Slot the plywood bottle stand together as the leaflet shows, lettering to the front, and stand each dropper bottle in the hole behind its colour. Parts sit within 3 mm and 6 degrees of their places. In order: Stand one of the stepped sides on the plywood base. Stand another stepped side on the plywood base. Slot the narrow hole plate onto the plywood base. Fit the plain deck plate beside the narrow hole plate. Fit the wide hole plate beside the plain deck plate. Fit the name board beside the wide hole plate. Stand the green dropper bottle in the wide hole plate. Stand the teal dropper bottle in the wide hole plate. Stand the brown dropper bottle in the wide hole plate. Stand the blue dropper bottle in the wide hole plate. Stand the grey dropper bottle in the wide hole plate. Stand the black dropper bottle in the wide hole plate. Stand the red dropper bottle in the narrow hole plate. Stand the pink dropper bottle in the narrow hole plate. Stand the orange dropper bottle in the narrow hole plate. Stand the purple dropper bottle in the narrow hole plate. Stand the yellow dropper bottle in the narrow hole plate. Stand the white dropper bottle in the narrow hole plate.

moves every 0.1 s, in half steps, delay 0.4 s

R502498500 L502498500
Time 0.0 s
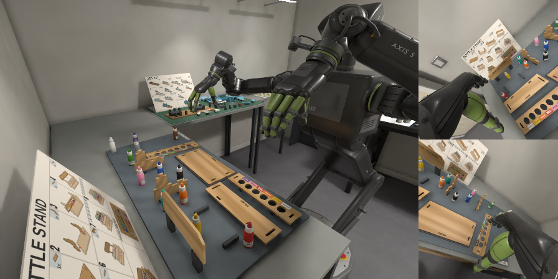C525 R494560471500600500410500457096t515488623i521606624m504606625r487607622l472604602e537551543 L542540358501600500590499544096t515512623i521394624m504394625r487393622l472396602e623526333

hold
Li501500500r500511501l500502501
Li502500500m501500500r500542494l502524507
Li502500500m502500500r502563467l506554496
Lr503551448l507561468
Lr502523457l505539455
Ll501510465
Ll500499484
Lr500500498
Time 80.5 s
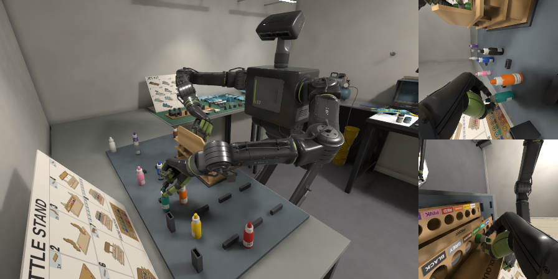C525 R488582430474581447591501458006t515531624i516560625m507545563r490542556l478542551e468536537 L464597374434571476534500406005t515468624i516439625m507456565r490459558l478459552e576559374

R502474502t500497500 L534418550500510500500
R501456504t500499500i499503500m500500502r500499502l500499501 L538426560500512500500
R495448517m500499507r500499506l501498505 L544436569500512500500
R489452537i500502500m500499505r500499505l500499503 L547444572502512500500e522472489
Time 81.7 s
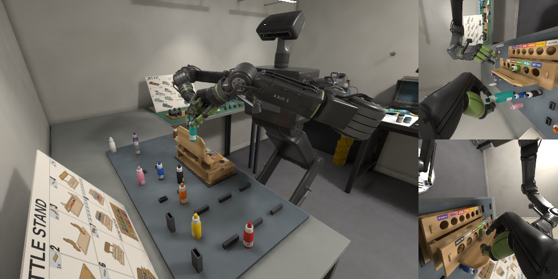C525 R480572451474580447590501457012t515528624i515567625m507542571r491540563l478539558e471535556 L487554410430571491512500401006t515468624i516439625m507455562r490457556l478458551e589539367

R453520593502500500500m499501501r500500501 L511568514500508500500
R453518593 L505584507502508500500
R453518593 L504580501502508500500
R455520591m500500501 L504564499
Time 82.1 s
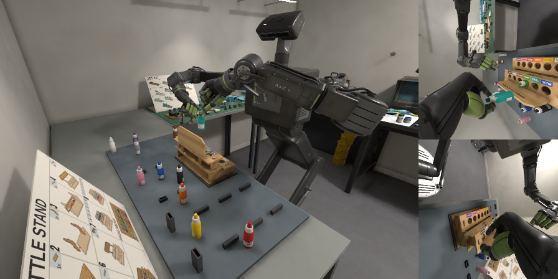C525 R470577472475581447590500457012t515528624i515567625m507543573r490540565l479539559e479538574 L493552421430571495506500400006t515468624i516439625m507455562r490457556l478458551e590536366

R460526584 L504540501
R465530572502500498500 L504520501e504504499
R477534549 L502506500
R491532524 L502500498
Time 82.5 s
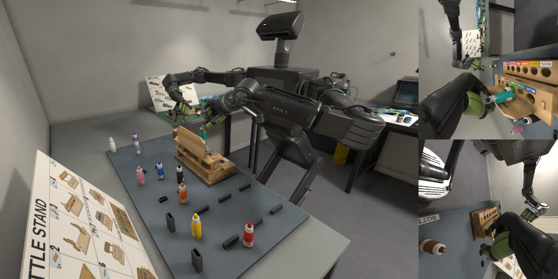C525 R460581493475581447590500457013t515528624i515567625m506543574r490540566l479539560e488540586 L494568422430571500501501400006t515468624i516439625m507455562r490457556l478458551e591546366

R498518509
hold
hold
hold
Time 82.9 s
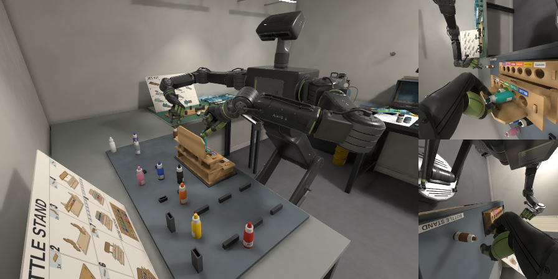C525 R453589507476581447591499458012t515528624i515567625m506543574r490540566l479539560e493541590 L494573423430571500501501400006t515468624i516439625m507455562r490457556l478458551e592548366

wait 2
R504496497
hold
Lt503488497r500499500
R502498498
hold
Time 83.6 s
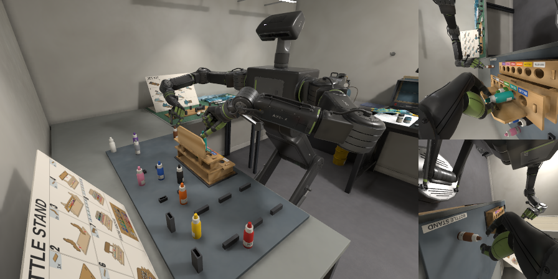C525 R453590507476582448591500457012t515528624i515567625m506543574r490540566l479539560e493542591 L494573422430571500501501400006t515468624i516439625m507455562r490457556l478458551e592548366

hold
R502506500 L502500500498500500500
R502518500 L502500502495500503500
R502526500 L502502502
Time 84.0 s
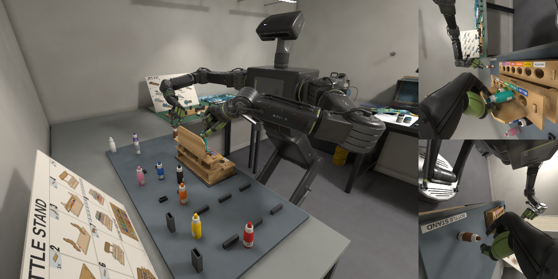C525 R453590507476582448591500457012t515528624i515567625m506543574r490540566l479539560e493542590 L494573422430571500501501400006t516468624i516439625m507455562r490457556l478458551e592548366

R502528500 L502504502
R502522500t500504500i500495500 L504508499
R504514499 L504508499
R504506499t500504500i500495500 L504506499
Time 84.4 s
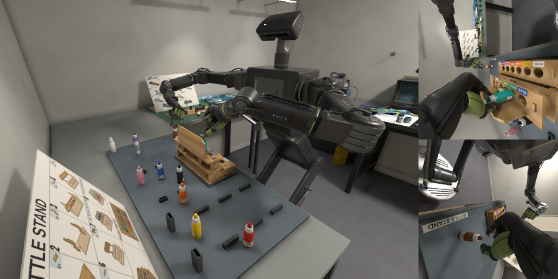C525 R452592507476582448590500457012t515528624i515567625m506543574r490540566l479539560e492542590 L494573423429571499501499400006t516468625i516439625m507455562r490457556l478458551e592548366

Rt500503500i500495500 Lt501488496
Rt500499500i500499500
Rt501504499i501495498m500500499l500500499 L502502500
Rt501509498i501491497m500500497r500500497l500500497
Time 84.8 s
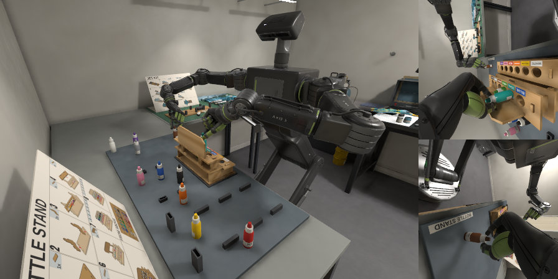C525 R452598507476582448591500457008t515530624i516564626m506543574r490540566l479539560e492543590 L494575423429570498501498400006t516468625i515439625m507455562r490457556l478458551e592549366

Rt501512497i501490497
Rm500500497r500500497
Ri502489497m500500497r500500497l501501498 L502496500
Rm500500497l501501498 L502488500
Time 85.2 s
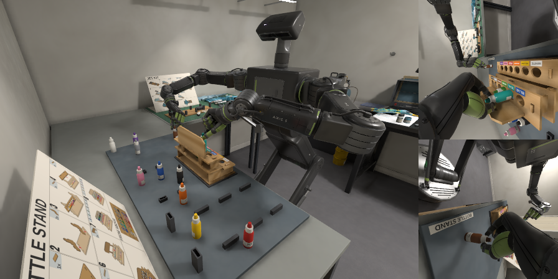C525 R452598507476582448591500457007t515530624i515562626m506543574r490540566l479539560e492543590 L494575423429570498501498400006t515468624i515439625m507455562r490457556l478458551e593549366

Rt502511497m500500497r500500497l501501498 L502486500
Rm500500497r500500497l500500498
hold
Rm500500497r500501497l500500498
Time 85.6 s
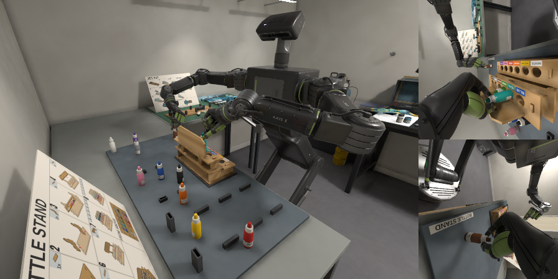C525 R452598507476582448591500457005t515532624i515561625m506544571r490540563l479539557e492543590 L494575423429570498501498400006t515468624i515439625m507455562r490457556l478458551e592549366

hold
Rm500500497l500501498 L504500499498500500500
L504502499
Rm500501498r499501499 L504506499498500500500
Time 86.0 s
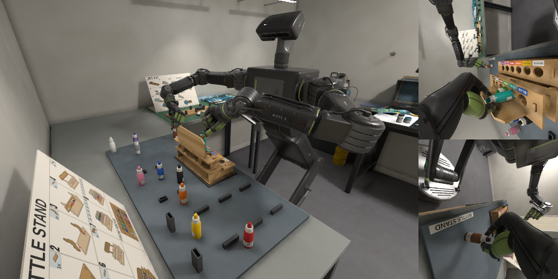C525 R452598507476582448591500457005t515532624i516560625m506544566r490540558l479540553e492543590 L494573423429571498501498400006t516468624i515439625m507455562r490457556l478458551e592548366

L502510500t500488496
L502508500
hold
hold
L504500499
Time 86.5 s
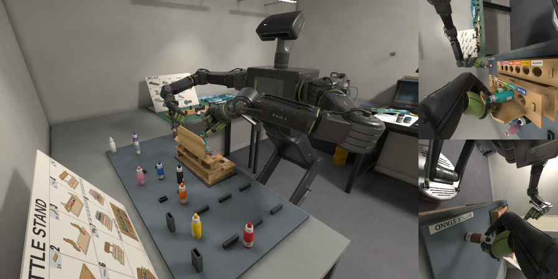C525 R452598507476582448591500457006t515532624i516560625m506544563r490541557l478541551e492543590 L494574422429570497501497400006t516468624i515439625m507455562r490457556l478458551e592548366

L504512499502500500500
L502526500504500501500
R502498500 L502534498504500501500
L504534497
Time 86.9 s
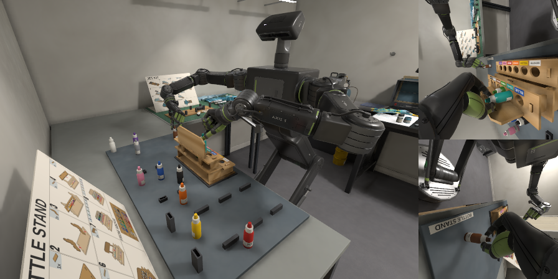C525 R452598507476582448590500457006t515532624i516560625m506545563r490542556l478541551e492543590 L494576422429570497501497400006t515468624i515439625m507455562r490457556l478458551e592549366

L504524499
L502514502t501491498i501509498
Lt500497499i500503499
L502498500t500501500i500499500
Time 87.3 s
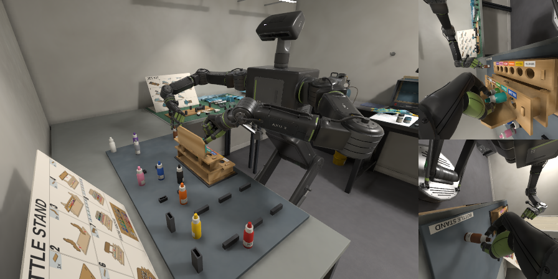C525 R452598507476582448590500457006t515532624i516560625m506545563r490542556l478541551e492543590 L494582422429570499500499400006t515468624i515439625m507455562r490457556l478458551e593552366

L504496499t500503500i500497500
R502494500 L504492499t500504500i500496500e502488498
R504476497 L504478499
R506452491 L502458500m500500502r500501502l500501501
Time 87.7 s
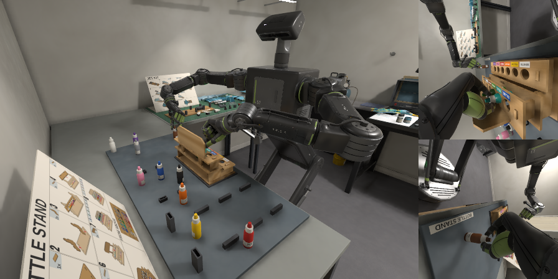C525 R452598507476582448591500457006t515532624i516560625m506545563r490542556l478541551e492543590 L494585423429570499500499400007t515468624i515438626m507455562r490457556l478458551e594554367

R516434468500498502500 L502434500500500498500m500502507r500502506l501502506
R526426444 L500416498501498496500m500502508r500501504l500501504
R534434424500496500500e474488473 L493418495501498496500m500500504r500503504l500501503e487478498
R538448415e466488462 L486436493501498496500m500500502r500502504l501502503e474462503
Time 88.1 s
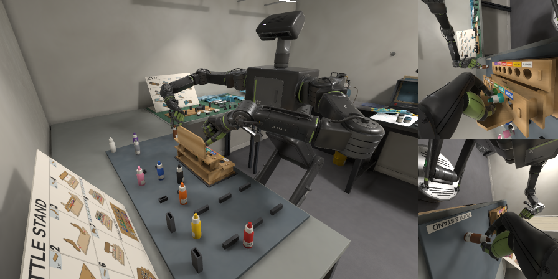C525 R452595506475582448590500457006t515532624i516560625m506545563r490542556l478541551e492542590 L494582422429570499500499400013t514472624i515434626m507455562r490457556l478458551e594552366

R541454408500496500500e463490456 L471472487501498494500m500500502
R543456408e461490447 L454504485501496494500
R543454408498496500500e460488443 L435524482501496494500m499500502r500500502l500500501
R543456410e464486440 L419532481499496494500m499500502l500499501
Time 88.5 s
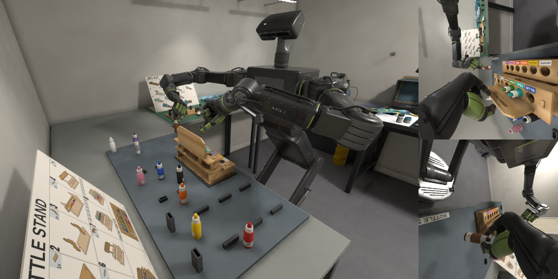C525 R457582496476582447591500459006t515532624i516560625m506545563r490542556l478541551e489541587 L493567422430572499501500400012t514473624i515434626m507457569r490459561l478460555e590546366

R545460407498496498500e464480434 L409534485499496494500m500500502r500499501
R545466407e464482423 L410538487500496492500m500500502r500499501l500499501
R544474406500496500500e467482417 L416546488500496492500m500499502
R546486403 L422558489500496492500
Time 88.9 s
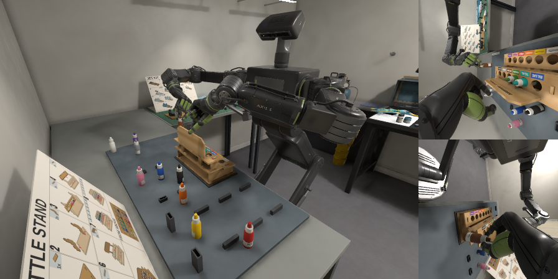C525 R465573476478582447592500462006t515532624i516560625m506545563r490542556l478541551e480538575 L483566419434575498504500400012t514473624i515434626m507457571r490461564l479462558e581543369

R543500410 L437566492499496494500
R537510421498498500500 L454564495499496496500
R528522446 L475554497500496498500
R516526468e495508473 L489540498
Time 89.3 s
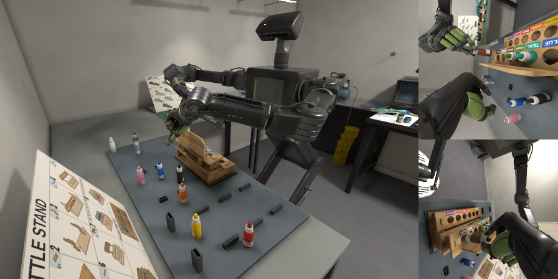C525 R476566453480582446593499464006t515532624i516560625m506545563r490542556l478541551e473534559 L462578416440580496506500400012t514473624i515434626m506457574r490460566l478461559e564545379

R508516488e498504488 L498520500
Re500500498 L502506500
R504500501 L504500499
hold
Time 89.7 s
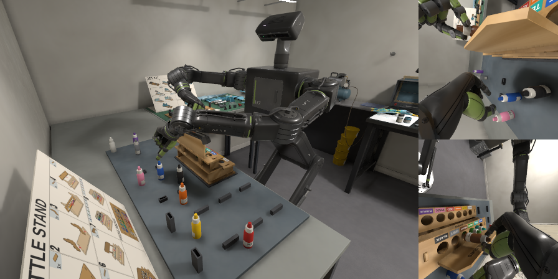C525 R482569437481582446594499465006t515532624i516560625m506545563r490542556l478541551e469534543 L453591414443582495509500400013t514473624i515434626m506456574r490460566l478461559e554551388

R502498500
hold
hold
R502498502
hold
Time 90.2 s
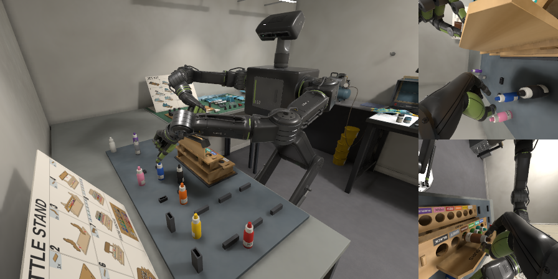C525 R483571437481581445594499465006t515532624i516560625m506545563r490542556l478541551e469534542 L452593415443582495509499400013t514473624i515434626m506456574r490460566l478461559e553552389

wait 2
R504500499 L502510500
R506500499 L502522500
R506502499 L504528501
R504504499 L504526501t500495500i500506500
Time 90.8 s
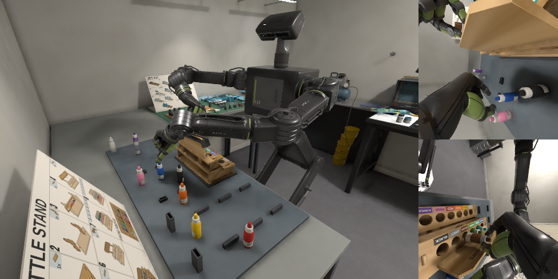C525 R482571437481581445594499465006t515532624i516560625m506545563r490542556l478541551e469534542 L452593414443582495509499400013t514473624i515434626m506456574r490460566l478461559e553552389

R502508500 L502518500
R502510502 L502510500i500507499
Lt501500500i500503499
Lt501496499i501506498m500500499r500500499
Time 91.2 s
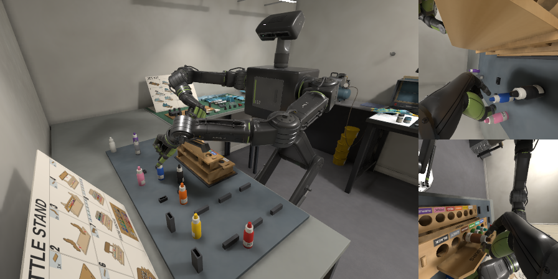C525 R483571437481581445594499465006t515532624i516560625m506545563r490542556l478541551e469534542 L452598415443582495509500400013t514473624i515434626m506456574r490460566l478461559e554555389

Lt502491497i502509497m500500497r500500497l501500498
Lt502488497i502511497
Lm500500497r500500497l501499497
Lt501489497m500500497r500500497
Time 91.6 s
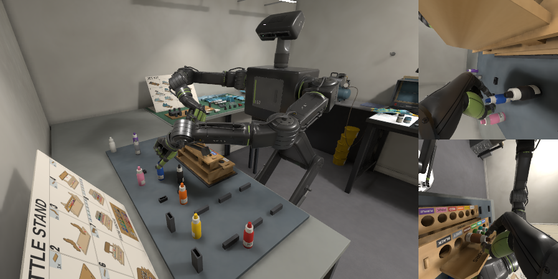C525 R483573437481582445594499465006t515532624i516560625m506545563r490542556l478541551e469535542 L452600415443582495509500400008t514470624i515439626m506456574r490460566l478461559e554557390

Lm500500497l501500498
Lm500500497r500500497l500500498
R502506500
R502520498500500502500 Lm500500497r500499497l500500498
R502530498
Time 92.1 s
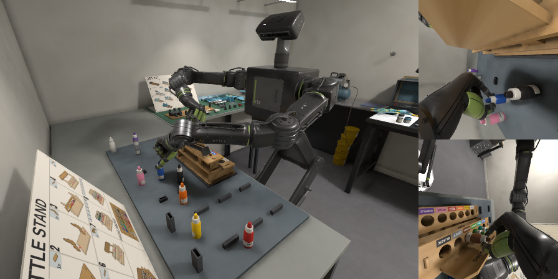C525 R483573437481581445594499465006t515532624i516560625m506545563r490542556l478541551e469535542 L452600414443582495509500400006t515469624i516440626m506456570r490460561l479460556e554557390

R504534499 Lm500500497r500499498l500499498
R504530501
R504520501 Lm500500497r500499498l500499498
R502508500t500506498i500495498
R502500500t501500500i500499500
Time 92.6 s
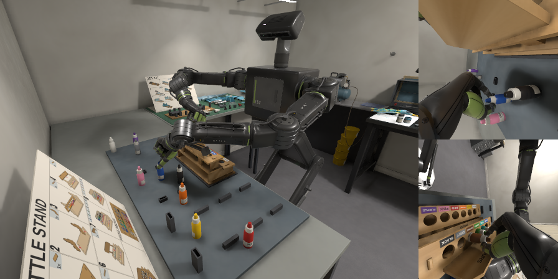C525 R483576436480581445594500465006t515532624i516560625m506545563r490542556l478541551e468537542 L452600414443582495509500400006t515469624i516440626m506456567r490459559l479460554e554557390

Rt500498500i500502500 L504488501t502489497m500499499r499499499l500499500
Rt500496500i500504500 L506468501
R502484500t500496500i500504500e501486496 L516442499e509468482
R502464502t500498500i500504500m500500501 L532420496500502500500e520456469
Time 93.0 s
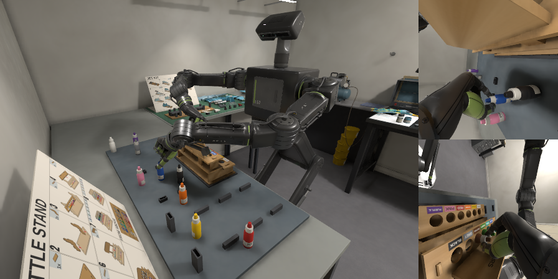C525 R483582436480581445594500465006t515532624i516560625m506545563r490542556l478541551e468539542 L452600415443582495509500400006t515469624i516440626m506456563r490458556l478459551e554557390

R502452508m500500502r500499502l500499504 L544408495
R498454521m500499507r500499506l500499503 L553406498500502500500
R486468544502504500500i499500500m500498508r500499505l501498504 L559410498500504500500
R471488569500508500500m500499506l501499504 L564414502
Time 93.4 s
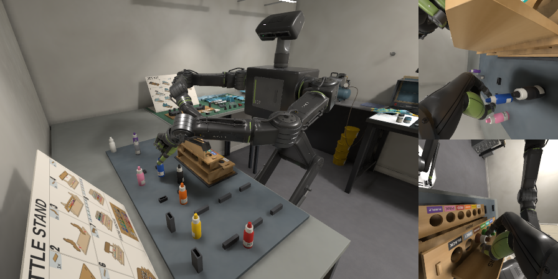C525 R483582436480582446594500465011t515529624i516563626m506545563r490542556l478541551e468538542 L453596415443582495509499400006t515469624i516440626m507455562r490457556l478458551e555553388

R453506583500512500500m500500505r500500502l501499504e520508580 L566418505502504500500e543460469
R438516580500514500500m500500502r500500502l500500503e523508575 L571422506
R425520564500514500500m500500502r500500502 L575426508500504498500
R414520548500512500500r500500502l500500501 L579430507
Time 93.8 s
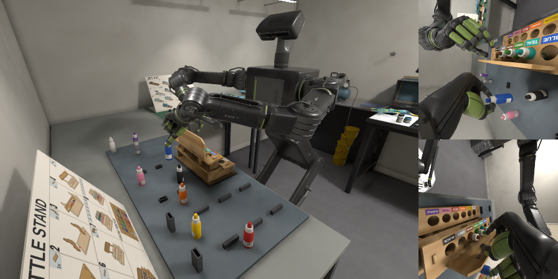C525 R481573441479582446593500464013t515527624i516567626m506543569r490541561l478540555e469535547 L464574413443582495507499400006t515469624i516440626m507455562r490457556l478458551e563544379

R405516535500512500500m500501501r500500502 L576436505500502500500
R401516526502514502500r500500502 L572450504500502500500e553480479
R400514518500514502500 L564480502502504500500e546492483
R400512512500514502500 L549518498
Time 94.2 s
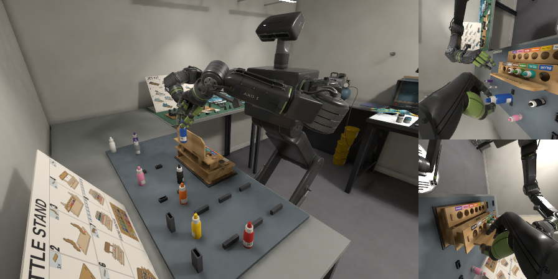C525 R468576458474581448589500455013t515527624i515567626m506543573r490540564l478539559e474537563 L479558415443582497505499400006t515469624i516440626m507455562r490457556l478458551e574537373

R400514508500514500500 L532558496
R399514504500514500500 L520582496500504500500
R405518503500514502500 L512588498
R413524501500512502500e484504442 L506576501e516532497
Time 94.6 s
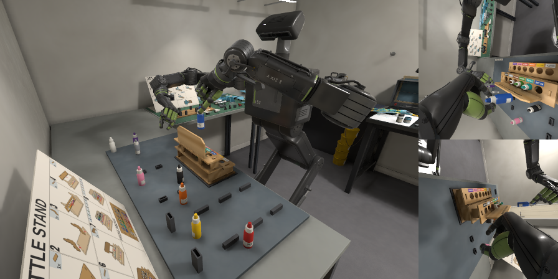C525 R446579464469581450585500447013t515527624i515567626m506544574r490540566l478539559e474540563 L494547416443582498503499400006t515469624i516440626m507455562r490457556l478458551e585532368

R433528501500508502500e487508444 L506556501
R459530500500506502500 L504534499
R482524502 L504516499
R494510501 L502504502
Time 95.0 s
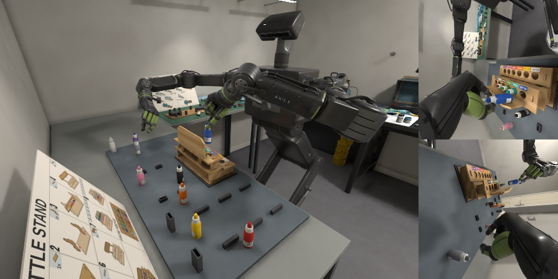C525 R426583466466581453580499440013t515527624i515567626m506544574r490540566l478539559e471543553 L498561415443582499501500400006t515469624i516440626m507455562r490457556l478458551e591542366

hold
hold
L502498500
hold
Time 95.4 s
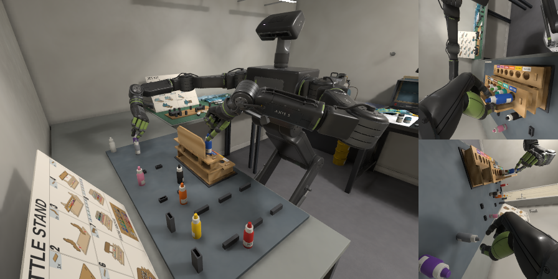C525 R413590466463581455576499435013t515527624i515567626m506544574r490540566l478539559e469545545 L499572415443582499501500400006t515469624i516440626m507455562r490457556l478458551e593545366

hold
R504496501
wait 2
R502496500
hold
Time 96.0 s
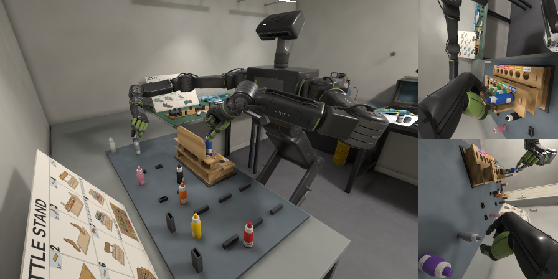C525 R412590466462581455576500435013t515527624i515567626m506544574r490540566l478539559e469545545 L499573415443582499501500400006t515469624i516440626m507455562r490457556l478458551e593545366

R502498500
R502510500 L502500502502500500500
R502522500 L502502502
R502528500 L502504502502500502500
R502526502t500505500i501494500 L502506502
R502518502 L502508500
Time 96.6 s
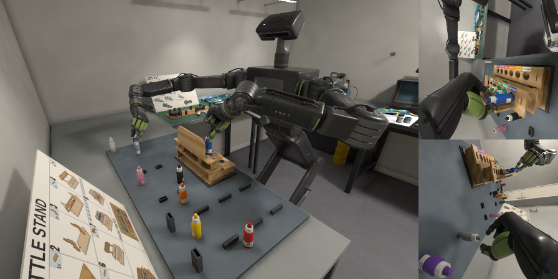C525 R412590466462581455576500435013t515527624i515567626m506544574r490540566l478539559e469545545 L499573415443582499501500400006t515469624i516440626m507455562r490457556l478458551e593545366

R502508500t499505500i500494500 L504508499
Rt499502500i500496500
R504500499t500504499i500495498
Rt502508498i502491497m500500497r500500497l501500498
